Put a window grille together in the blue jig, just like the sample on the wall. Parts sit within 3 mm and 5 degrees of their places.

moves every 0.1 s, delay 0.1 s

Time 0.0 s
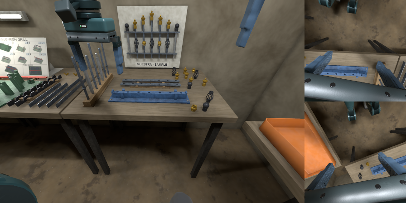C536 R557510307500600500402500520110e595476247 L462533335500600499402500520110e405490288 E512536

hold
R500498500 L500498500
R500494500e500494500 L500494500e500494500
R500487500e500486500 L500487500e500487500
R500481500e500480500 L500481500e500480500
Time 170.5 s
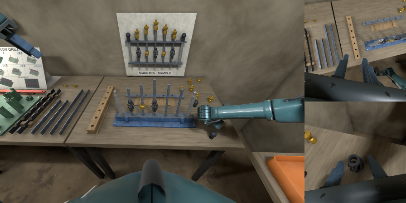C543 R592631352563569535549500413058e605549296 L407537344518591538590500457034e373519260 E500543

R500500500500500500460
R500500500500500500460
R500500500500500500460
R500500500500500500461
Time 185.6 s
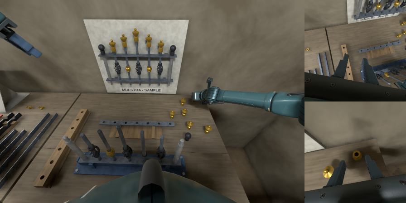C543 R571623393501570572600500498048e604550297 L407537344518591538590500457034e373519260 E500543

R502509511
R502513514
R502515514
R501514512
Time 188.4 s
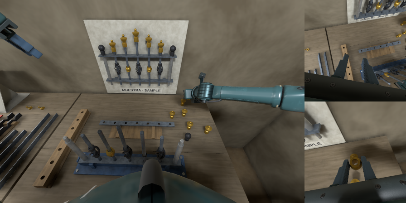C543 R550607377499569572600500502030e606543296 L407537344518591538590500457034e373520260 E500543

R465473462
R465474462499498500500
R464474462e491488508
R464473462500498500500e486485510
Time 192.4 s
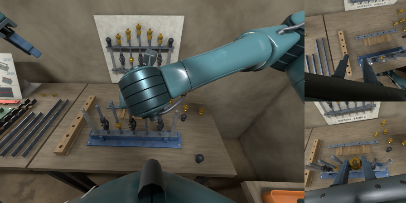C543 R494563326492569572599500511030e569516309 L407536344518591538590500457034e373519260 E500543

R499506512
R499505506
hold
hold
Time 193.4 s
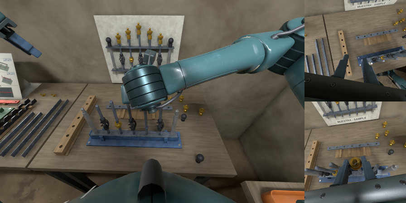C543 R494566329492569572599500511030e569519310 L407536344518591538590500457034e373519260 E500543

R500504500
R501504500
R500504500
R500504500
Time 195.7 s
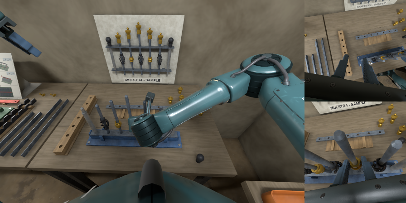C543 R494600329492569572599500511030e565538312 L407536344518591538590500457034e373519260 E500543

R500517500
R500512499
R500506500
hold
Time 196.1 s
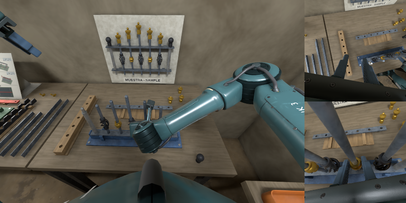C543 R494604329492569572599500511030e564541313 L407536344518590538590500457034e373519260 E500543

R500505500499500500500
hold
R500500500500500500500
hold
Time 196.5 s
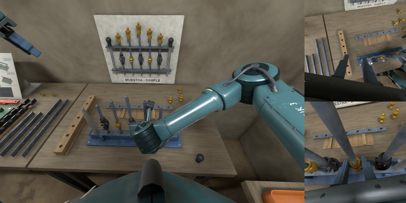C543 R494604329492568573599500511030e564541313 L407536344518590538590500457034e373519260 E500543

R500500501
hold
hold
R500500501500500500510 L500500500500500500517
hold
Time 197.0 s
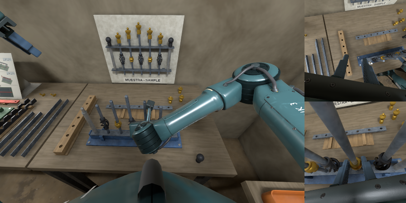C543 R494604329492568572599500511030e564541312 L406536344518590538590500457034e373519260 E500543

hold
hold
R500500497 L501502501500501500500
R501500489499500500500 L505510502500504500500
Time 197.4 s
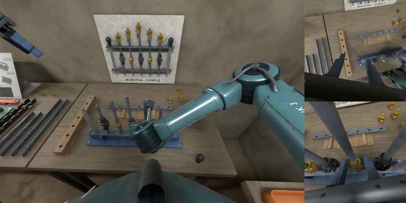C543 R494604329492568572599500511040e564541312 L407536344518590538590500457051e373519260 E500543

R502495481498499500500 L510520504500507501500
R503483477498497499500 L515530507499511501500
R502470478498494498500 L519538508499515501500
R500457487498490497500e511469498 L522545509499517501500
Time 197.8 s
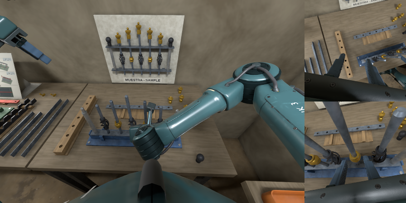C543 R495600321491570571599499514040e565538312 L411545347522591535584500446051e373522263 E500543

R499449496497487497500e521460495 L524548509500518501500
R501447502496485496500e529458491 L525548510500519501500
R505449506495484496500 L525548509499519501500
R513457514495483496500 L524549509499519501500
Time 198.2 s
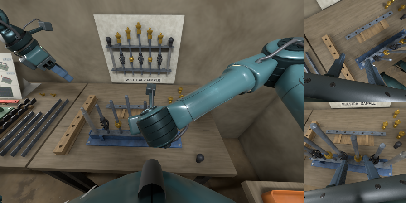C543 R495579320481574565594495533040e576521309 L421566350529592527566501425051e376526269 E500543

R521467522495482496500 L524549510499519501500e511510522
R530479529496483496500 L524549510500519502500e514509525
R535489534496484496500 L524549510500518502500
R538498536496484496500 L524549509499518501500
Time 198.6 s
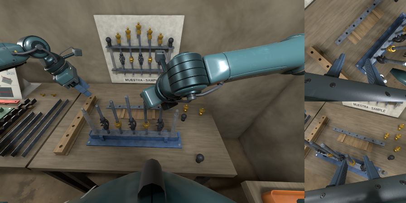C543 R505567329471579554583493555040e598519299 L431587354533593517543501410051e381531279 E500543

R539501537496485497500 L524549509499519501500
R540502537497485497500 L523548509500519501500
R539502536497485496500 L522546509500518501500
R538506535497484496500 L520541508500516501500
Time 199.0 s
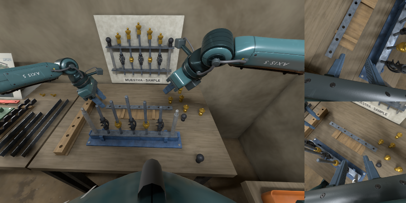C543 R522567345464583542569493572040e610525292 L441607358535593506517500401051e391540291 E500543

R536512533496483495500 L517534506500513501500
R531523527496483495500 L511524504500509501500
R524533520497482495500 L507515503500506501500
R516544512497482495500 L503507502
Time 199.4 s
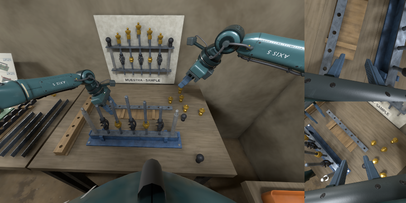C543 R536574358461588528549494587040e611531292 L447620360535594499499500400051e398546296 E500543

R509551506496483496500
R504555500496484496500e490519510
R501555498497485496500 Le500495501
R501555497498486496500
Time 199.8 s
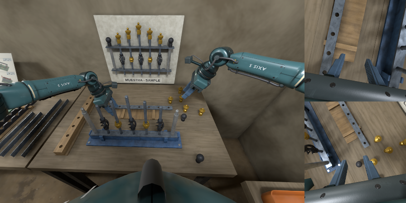C543 R539595360461591513526497596040e607539296 L448621361534594499498500400051e399546297 E500543

R500553497497486497500
R501548497497488497500
R500539498498490497500
R500527499499493498500
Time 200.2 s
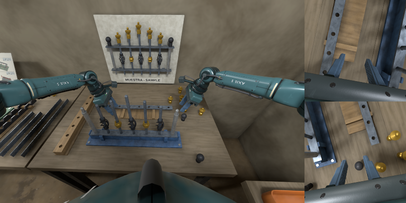C543 R540616359464593502508500600040e601548299 L448621361534594499498500400051e399545297 E500543

R500517499499495499500
R501508499
hold
hold
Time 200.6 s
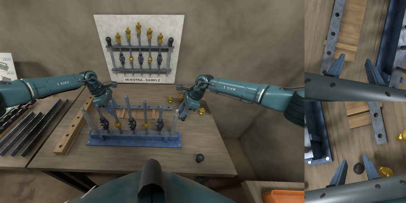C543 R540623359465594499501501600040e599551300 L448621361534594499498500400051e399545297 E500543

hold
B502501500
B509506500
B521515500
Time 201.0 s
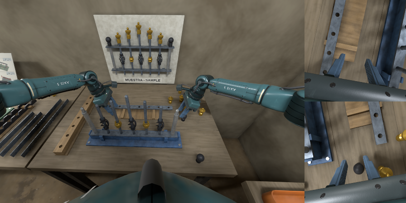C543 R539622359465594500502501600040e599551300 L448621361534594499498500400051e399545298 E500543

B533523500
R498501502 B540527500
B539526500
B531521500
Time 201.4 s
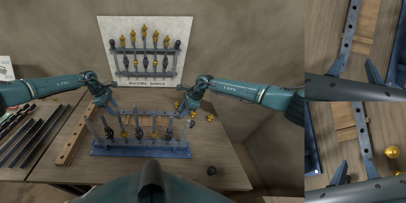C543 R540622358466594499502501600040e600551299 L448621361534594499498500400051e399545297 E500543

B518513500
hold
hold
hold
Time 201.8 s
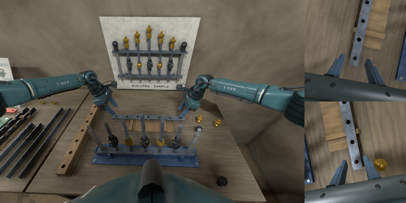C543 R540622359466594499502501600040e599551300 L448621361534594499498500400051e399545297 E500543

hold
hold
hold
hold
R500509501501500500506 L500507500500500500496
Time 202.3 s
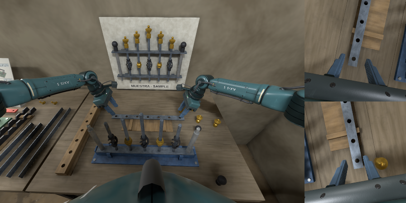C543 R540622359465594499502501600040e599551300 L448621361534594499498500400051e399545297 E500543

R501517501501501500500 L500514500
R501521500 L500520500
R501519501e494506501 L500522501500499500500e507508502
R500517500 L500521500
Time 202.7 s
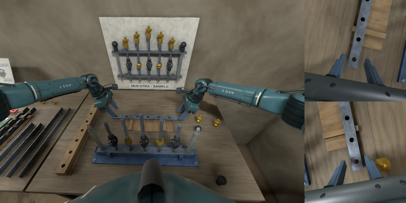C543 R540629359465594500502501600046e598554300 L448627361534594499498500400047e401548298 E500543

R500514500 L500517500
R500509499 L500514500
L500511501
R500500500 L500507500
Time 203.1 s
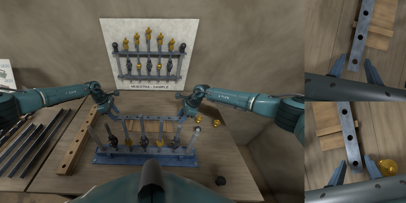C543 R540635359465594500502501600046e596557300 L448635361534594499498500400047e403553298 E500543

hold
hold
hold
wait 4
R500500500501500500460 L500500500500500500460
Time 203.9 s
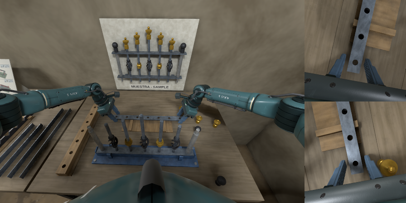C543 R540635359465594500503500600046e596557300 L448636361534594499499500400047e403553298 E500543

R500500500501500500460 L500500500500500500460
R500500500500500500460 L500500500500500500460
R500500500500500500466
hold
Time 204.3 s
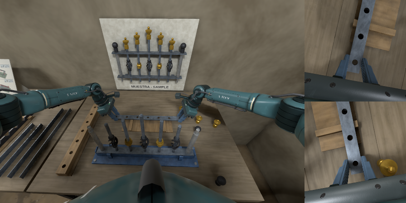C543 R540635359465594501503500600030e597557300 L448636361534594499498500400030e403553298 E500543

hold
R500495499 L500495500
R500486499 L500486500
R500472498 L500471499
R500458496 L499458497
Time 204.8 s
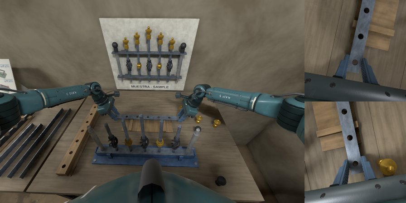C543 R540632358465594501503500600030e599554299 L448633360534594499498500400030e401550298 E500543

R500449492 L499449493
R500446489499499500500 L499445489
R500445486 L499443486
R500443485 L499442485
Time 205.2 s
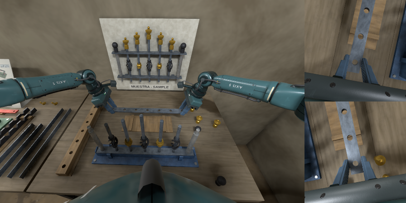C543 R540611355466594502503499600030e605543297 L448612357534594499498500400030e394539293 E500543

R500444485 L499443485e486473487
R500444486 L499443486e489473488
R500443485 L499442485e489475486
R500444482 L499443482e490478486
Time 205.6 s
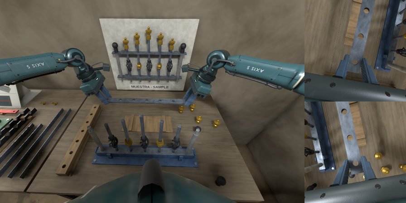C543 R540587349466594502503499600030e610534293 L448589351534594499498500400030e389528288 E500543

R499448476 L498447476e488481483
R499454467 L498453467e484484477
R499466460 L498465460
R500477459 L498477458
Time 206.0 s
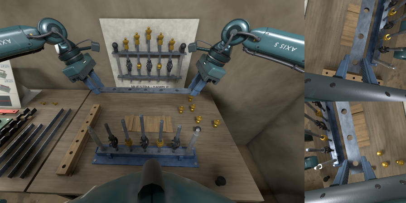C543 R540567338466594502503499600030e614526288 L448568340534594499499500400030e383522279 E500543

R500488464e514495483 L498487464
R500495474e510496487 L498494474
R500498485 L498498485
L499499493
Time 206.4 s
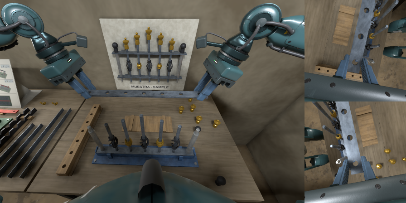C543 R539562324466594502503499600030e619524282 L448563326534594499499500400030e378522272 E500543

R501500499
hold
hold
R500500493 L498499494
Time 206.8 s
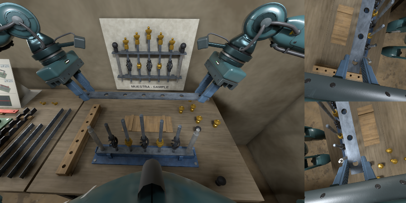C543 R539562323466594501503500600030e619524282 L448563325534594499499499400030e378522272 E500543

R500500486 L498499486
R500499479 L498499479
R500499474 L498499474
R499500473 L497499473
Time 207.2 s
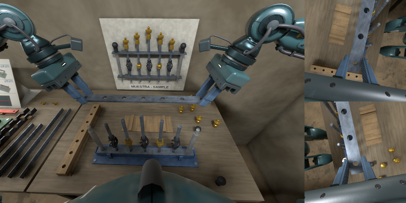C543 R539562317466594502503499600030e621525279 L448563319535594499499500400030e375523267 E500543

R499500474 L497500474
R500503481 L498503481
R500505488 L498505488
R500504495
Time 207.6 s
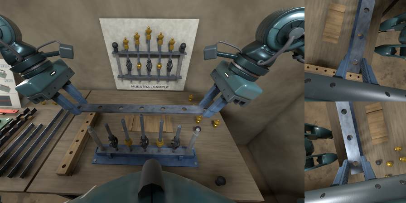C543 R539563307466594502503499600030e624525275 L447564310535594499499500400030e372526262 E500543

hold
hold
R501501500 L498501500
R500503500 L498503500
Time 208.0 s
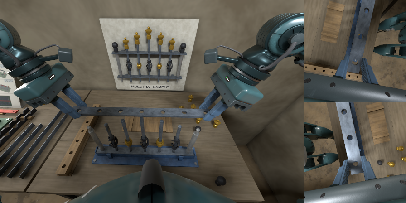C543 R539564307466594502503499600030e624526275 L447565309535594499499500400030e372526261 E500543

R500505499 L497504500
R500506500 L498505500
R501506500 L498505501
R501506500 L498505501
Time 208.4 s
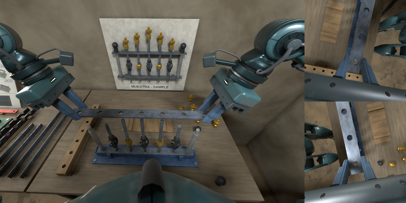C543 R538566306466594501503499600030e624527275 L447567309535594499498500400030e372527261 E500543

R501506500 L498505501e500497498
R501506500 L498506500e500498498
R501506500 L498505500
R501506500 L498505501
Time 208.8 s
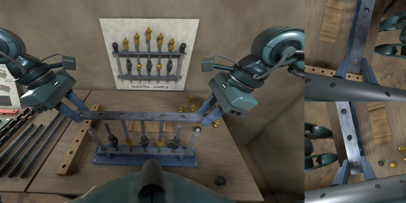C543 R538569306466594501503500600030e624528275 L447570309535594499498500400030e372527260 E500543

R501506501 L498505501
R501506501 L498505501
R501506500 L498505500
R501506500 L498505500
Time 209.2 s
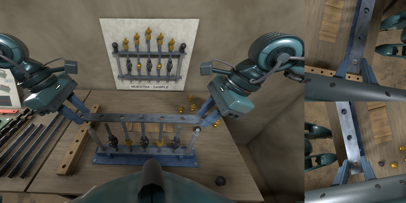C543 R538571306466594501503500600030e624529275 L447572309535594499498500400030e372527260 E500543

R502506500 L499506501
R502506500 L499506501
R501506500 L498505501
R501506500 L498505500
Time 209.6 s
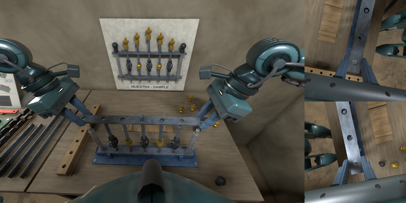C543 R539574306466594502503499600030e625530275 L447575309535594499498500400030e371528260 E500543

R501506500 L498505500
R501506500 L498505501
R501506500 L498505501
R501506500 L498506501
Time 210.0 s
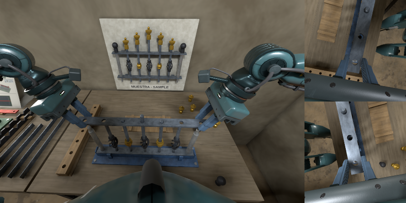C543 R538576306466594502503499600030e625531275 L447577309535594499498500400030e371529260 E500543

R501506500e502499498 L498506500
R501506500 L498505500
R501506500 L498505501
R501506500 L498505501
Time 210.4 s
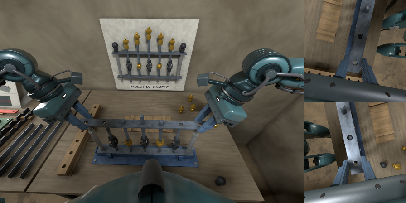C543 R538578306466594501503500600030e625531275 L447580309535594499498500400030e371529260 E500543

R501506500 L498505501
R501506500 L498505500
R501507500 L498506500
R501507500 L498506501
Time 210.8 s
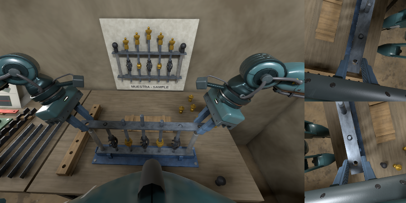C543 R538581306466594501503500600030e625532275 L447582308535594499498500400030e371530260 E500543

R501506500 L498505501
R502506500 L498505501
R502506500 L498505500
R501506500 L498505501
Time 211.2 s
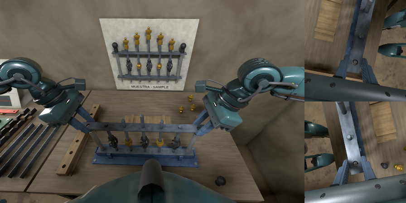C543 R539583306466594501503500600030e625533275 L447585308535594499498500400030e371531260 E500543

R501506500 L497505501
R501506500 L498505501
R502507500 L498506500
R502507500 L498506501
